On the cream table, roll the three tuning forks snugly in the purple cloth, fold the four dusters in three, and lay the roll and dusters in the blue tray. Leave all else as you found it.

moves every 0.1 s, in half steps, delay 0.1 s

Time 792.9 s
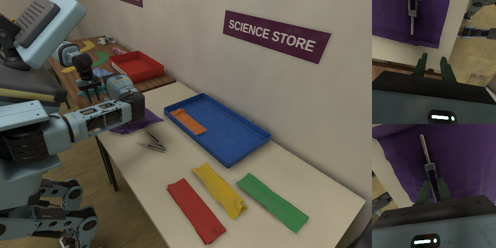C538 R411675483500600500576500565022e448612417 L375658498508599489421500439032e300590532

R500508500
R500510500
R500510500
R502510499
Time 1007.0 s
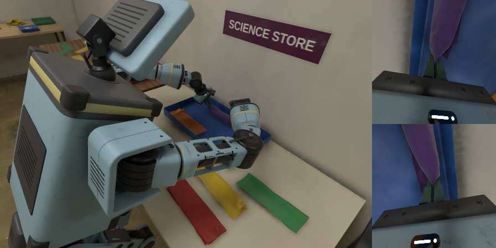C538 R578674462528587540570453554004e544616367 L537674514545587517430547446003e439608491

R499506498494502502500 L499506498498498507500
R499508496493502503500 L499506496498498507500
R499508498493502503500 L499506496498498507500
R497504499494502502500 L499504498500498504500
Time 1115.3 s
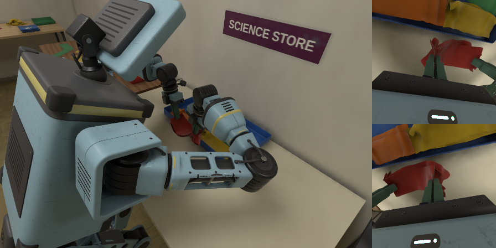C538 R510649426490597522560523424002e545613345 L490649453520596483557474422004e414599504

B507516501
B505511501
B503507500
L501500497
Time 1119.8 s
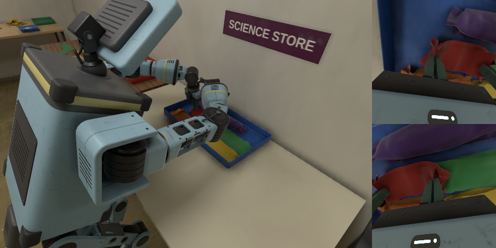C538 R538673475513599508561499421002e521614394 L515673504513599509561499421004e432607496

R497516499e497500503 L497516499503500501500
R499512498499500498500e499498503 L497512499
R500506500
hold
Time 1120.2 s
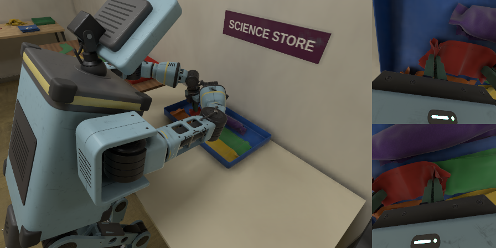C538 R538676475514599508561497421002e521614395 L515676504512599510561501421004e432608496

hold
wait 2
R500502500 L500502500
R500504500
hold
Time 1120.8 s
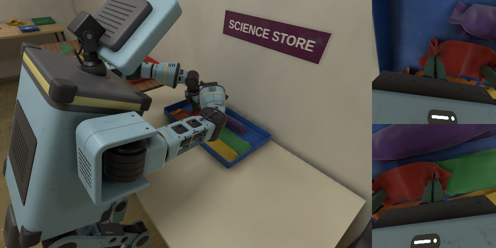C538 R538676475514599508561497421002e521614395 L515676504512599510561500421004e432608496

R502504499 L503502501
R502504499
R500504500498500501510 L500502500
R501504502500500500507 L497502503
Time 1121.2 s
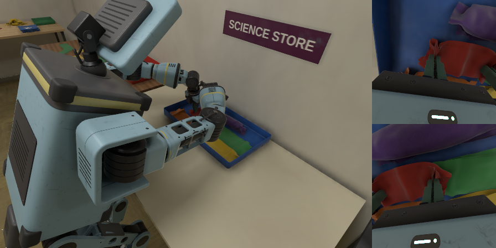C538 R538677475514599507561497421011e520615395 L515676504512599510561500421004e433609496

R499502503500500500503 L494502507
R497502503 L493502509
R496502506500500500506 L492502512
R498504505 L492502512
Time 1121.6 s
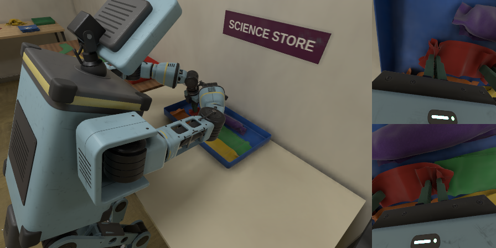C538 R537677475514599507561497421020e520615396 L514677506512599510561500421004e431609497

R498504505500500500505 L492502512
R496506506 L492502512
R496504506500500500505 L490502512
R496504506 L492502512
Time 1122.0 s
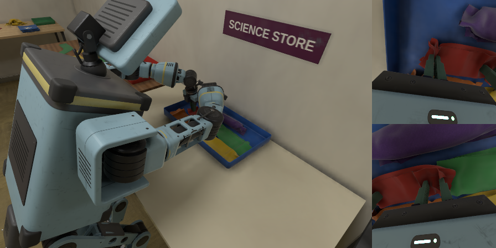C538 R537677477514599507561497421030e518615397 L512677508512599510561500421004e429609498

R496504506501500502505 L492502514
R496504506 L491502514
R496504506500500500506 L491502514
R496504506 L492502512
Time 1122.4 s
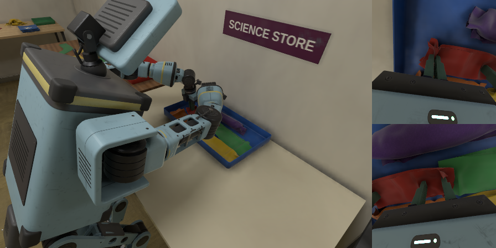C538 R536677478514599507561497421041e517615398 L510677511512599510561500421004e428609500

R497504503 L492502512501500502510
L493502509501500502506
R500504500 L497500508500498500509
L497498503
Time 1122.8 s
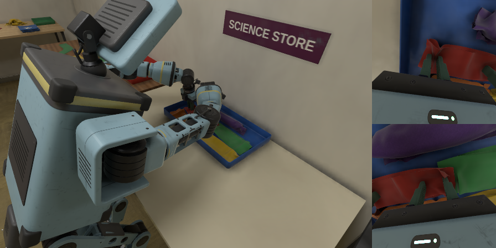C538 R535678478514599507561497421041e516615399 L508677513512599510562501421014e427609500

L495496504500500500507
L496496506
L498498505500500500505
L498500505
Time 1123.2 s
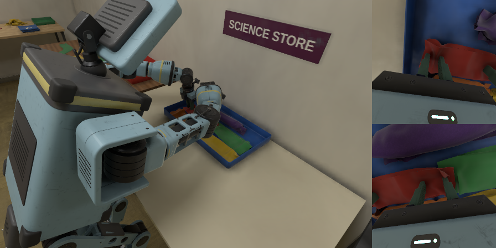C538 R535678478514599507561497421041e516615399 L507677514512599510562501421026e425609501

R500506500 L498502505500500500505
R500504500 L496502506
L496502506500500500506
L496504506
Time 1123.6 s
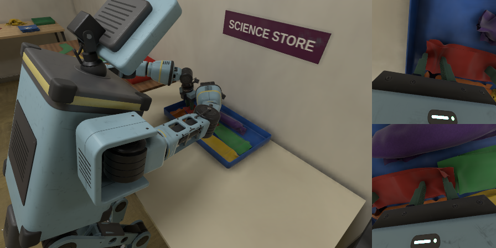C538 R535678478514599507561497421041e516615399 L506677515512599510562501421037e425609501

L498504505
R500506500 L500504504
hold
R500504500 L500502500
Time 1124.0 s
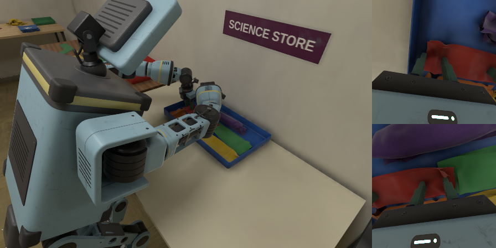C538 R535678478514599507561497421041e516615399 L506677516512599510562500421037e425609501

hold
hold
R500488500 L500484500
R500468500 L498464501
R497440497 L497438497
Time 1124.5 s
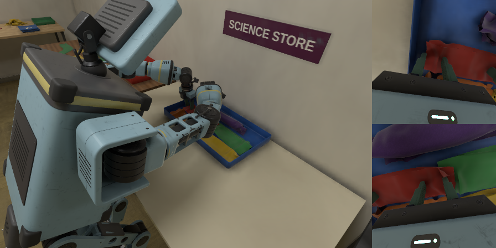C538 R535675478514599507561497421041e517613399 L506674516512599510562501421037e424608502

R490420491 L494422490
R486418480501500502500 L483420483
R483430468 L471430479499500503503
R480440448498500505500e548478452 L454440475497500503500e462464523
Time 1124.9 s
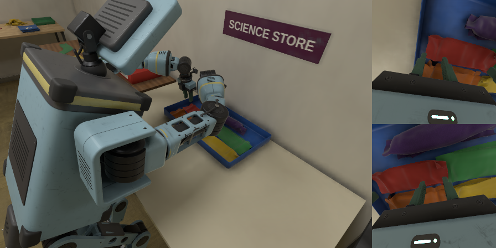C538 R532658474513599508561498421041e524608393 L502658513512599510562501421040e419601506

R476446428497500508503 L441446469495500504500
R476454411497500508500 L430454467494500507500
R477460406497500510500 L428460463494502507503
R480470409497500508500 L431468464494502507500
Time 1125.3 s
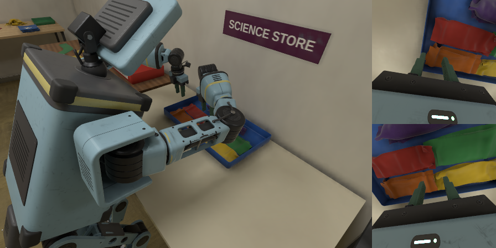C538 R527648457508599507561500421044e535606379 L489647506509599507561500421043e408595511

R482476415497500508500 L435476465496500506500
R483480412496500506500e530496433 L437482464496500506500e457486510
R486482409496500506500e530486426 L436482462496500506500e457486510
R488484406496500506503e526484423 L436484460496500506500e456490508
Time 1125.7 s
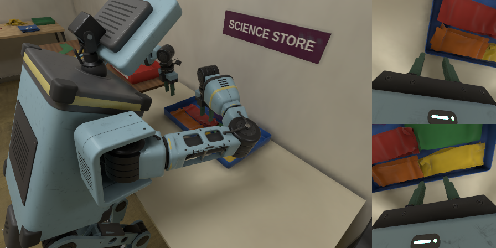C538 R524643438505600505562501421044e542605364 L475642498505600505561500421043e398592514

R489486404494500507500e521484421 L433486459496500506504e456494508
R490486407e517484423 L437486460495500504500e459494505
R492488411496500506505e514490424 L441488463495500504500e461496504
R494492419496500506500 L445490468496500506500e467496504
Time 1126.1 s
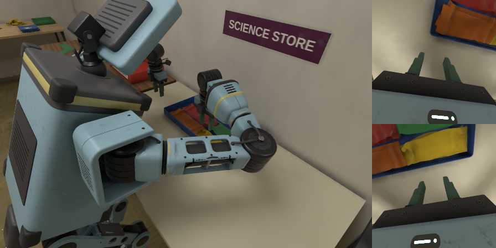C538 R522640418502600503562501421049e546602347 L461639490503600502561500421047e388591515

R495492427495502504500 L452492471498500505503
R497494441 L463496476497500503500
R498496456497500503500 L471496481
R499500475 L484500491
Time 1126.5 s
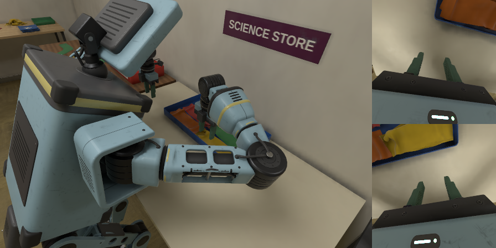C538 R521638405500600501561501421049e546602335 L453638484501600501561500421050e383591516

L495500498
hold
hold
R522506513501500497497 L522506507
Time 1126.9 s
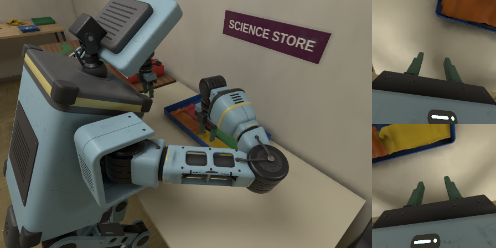C538 R521638404499600500561501421049e546602334 L452638484500600500561500421050e383591516

R544512526502500495494 L546512514502500499497
R559520535502500495500 L562520521501500497500
R566524539504500494497 L567524524503500497500
R569526540503500492500 L567528524505500496500
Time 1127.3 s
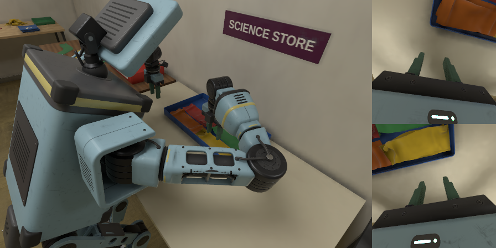C538 R533642411503600502561500421040e546604337 L464642488501600501561500421047e392593515

R569528540503500492497 L569528525504500494497
R570532542503500492500 L571532524502500495500e550508490
R569534540503500492496 L569534525502498495500
R564536538503500492500e498506522 L565534524
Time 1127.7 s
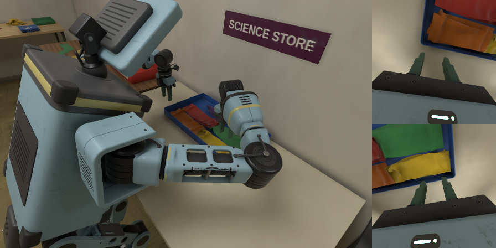C538 R547648419507600504561498421033e546606342 L479648493504600503562500421044e403595513

R556536534503500492500 L560536522503500497500
R548536529504500494500 L550538519505500496500
R539542524 L542542516503500497497
R534548521503500497500 L537548514503500497497
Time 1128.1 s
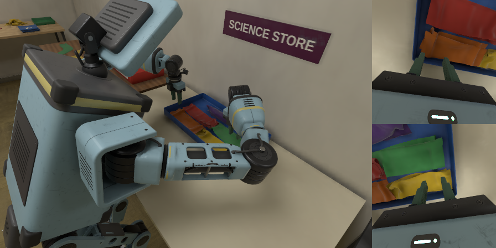C538 R558657426511599506561498421033e545609347 L490657497506600505562500421041e411599510

R529552519 L533552513
R525548514501500497500 L526548512501500497500
R519538510 L519538510501500497500
R508522505 L510522505
